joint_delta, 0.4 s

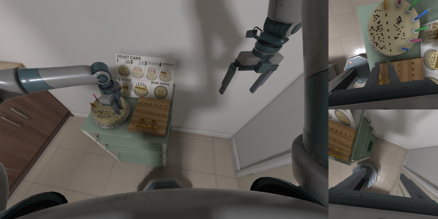R joints 141 -16 144 121 -129 -44 -63, 491 -347 333, -1 0 -100, 0 -100 0, 128. L joints 84 45 -99 112 80 -79 145, 553 232 141, 0 0 -100, 98 -22 0, 26. Torso joints 856. Base. Camera 129 -3 711, 59 -4 -81, -6 -100 0

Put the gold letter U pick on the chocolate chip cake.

R500501501500501501499500 L472385492546460492667500 B500500500
